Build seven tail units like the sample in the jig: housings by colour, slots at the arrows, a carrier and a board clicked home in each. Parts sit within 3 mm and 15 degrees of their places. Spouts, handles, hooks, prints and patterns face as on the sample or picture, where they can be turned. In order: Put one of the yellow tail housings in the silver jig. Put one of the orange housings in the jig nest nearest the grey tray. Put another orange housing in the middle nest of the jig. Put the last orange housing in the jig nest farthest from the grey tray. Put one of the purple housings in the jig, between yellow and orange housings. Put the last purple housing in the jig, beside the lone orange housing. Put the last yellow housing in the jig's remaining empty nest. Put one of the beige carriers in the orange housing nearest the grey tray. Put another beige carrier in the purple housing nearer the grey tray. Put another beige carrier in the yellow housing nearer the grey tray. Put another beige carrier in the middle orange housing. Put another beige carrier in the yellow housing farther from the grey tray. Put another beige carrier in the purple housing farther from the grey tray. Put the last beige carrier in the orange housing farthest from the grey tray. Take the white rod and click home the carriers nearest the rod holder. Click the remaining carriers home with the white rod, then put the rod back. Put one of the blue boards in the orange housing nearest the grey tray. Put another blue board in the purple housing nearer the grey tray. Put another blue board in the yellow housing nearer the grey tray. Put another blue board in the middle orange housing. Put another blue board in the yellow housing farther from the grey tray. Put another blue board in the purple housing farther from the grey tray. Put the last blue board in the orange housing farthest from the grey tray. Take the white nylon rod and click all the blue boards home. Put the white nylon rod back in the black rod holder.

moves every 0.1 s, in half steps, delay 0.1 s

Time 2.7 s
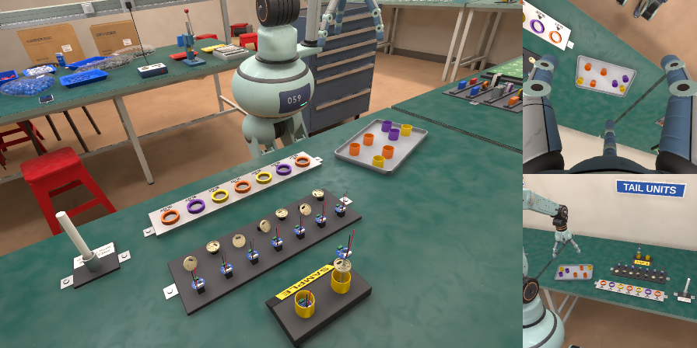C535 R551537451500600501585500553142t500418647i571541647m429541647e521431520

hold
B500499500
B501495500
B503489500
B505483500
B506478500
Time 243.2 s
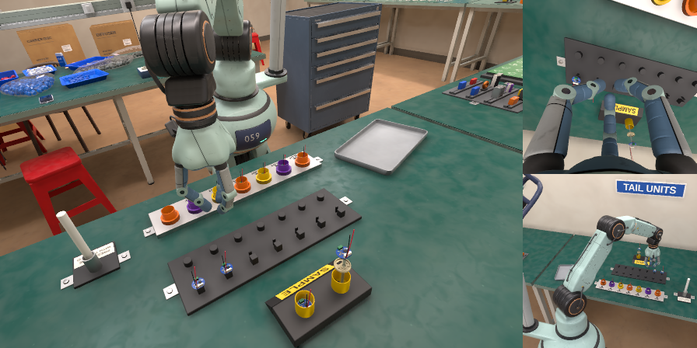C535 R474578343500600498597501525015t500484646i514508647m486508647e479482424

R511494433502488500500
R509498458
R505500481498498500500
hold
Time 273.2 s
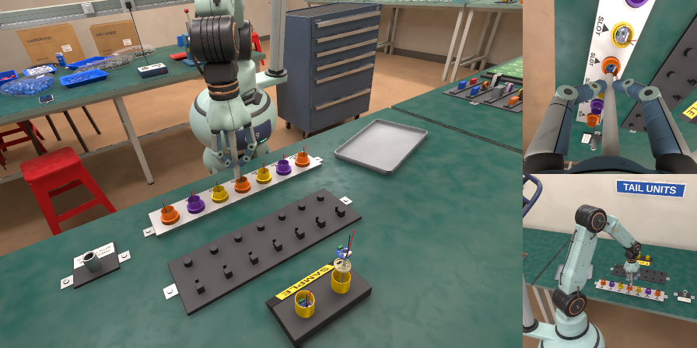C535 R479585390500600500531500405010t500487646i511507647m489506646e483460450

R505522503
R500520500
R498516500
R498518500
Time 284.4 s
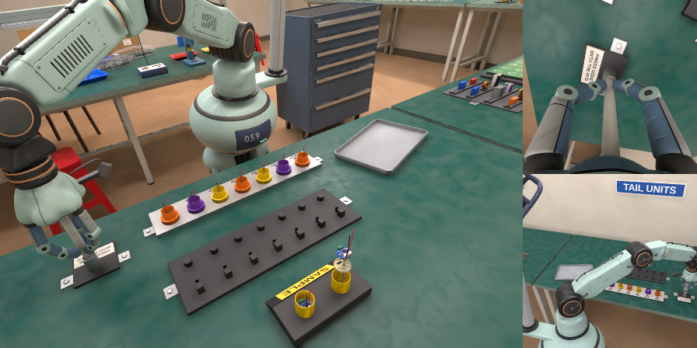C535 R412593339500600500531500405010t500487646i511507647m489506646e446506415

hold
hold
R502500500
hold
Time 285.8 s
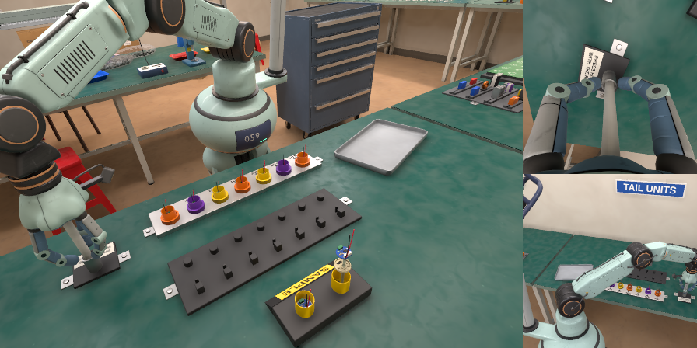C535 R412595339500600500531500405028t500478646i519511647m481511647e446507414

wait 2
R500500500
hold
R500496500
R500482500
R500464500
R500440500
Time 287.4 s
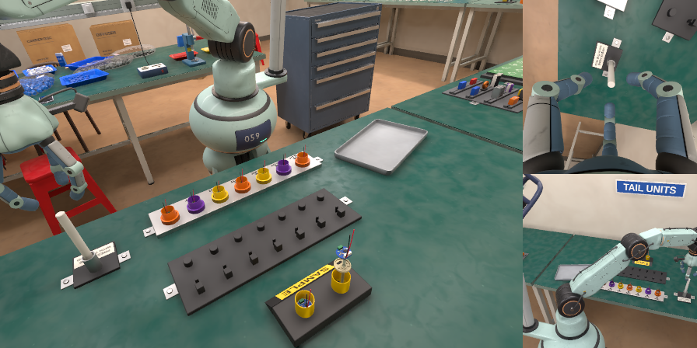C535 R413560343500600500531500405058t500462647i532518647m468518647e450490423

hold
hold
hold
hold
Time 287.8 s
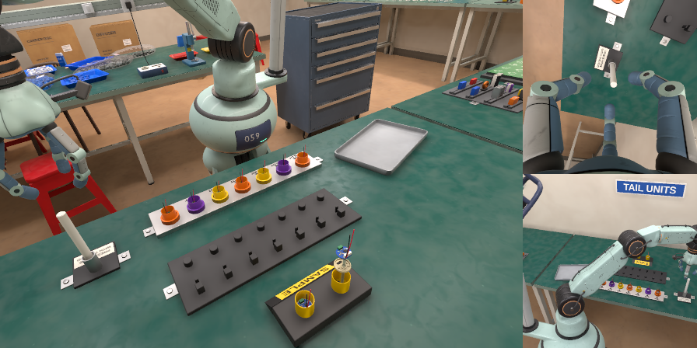C535 R414559344500600500531500405059t500462647i533519647m467519647e450489423

hold
hold
hold
hold
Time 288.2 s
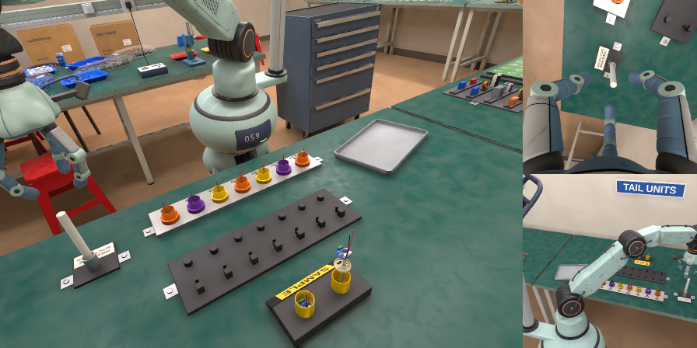C535 R414559344500600500531500405059t500462647i533519647m467519647e450489423

hold
hold
hold
hold
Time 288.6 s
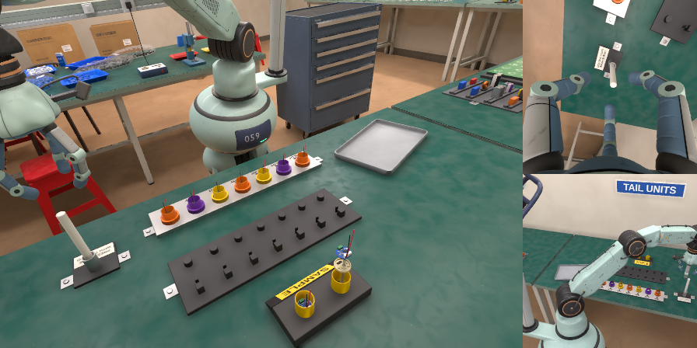C535 R414559344500600500531500405059t500462647i533519647m467519647e450489423

hold
hold
hold
hold
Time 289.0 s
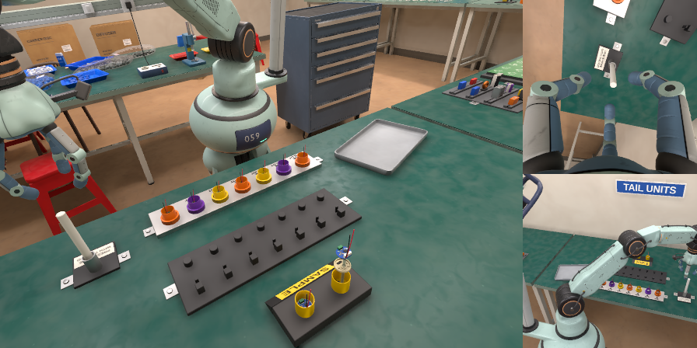C535 R414559344500600500531500405059t500462647i533519647m467519647e450489423

done
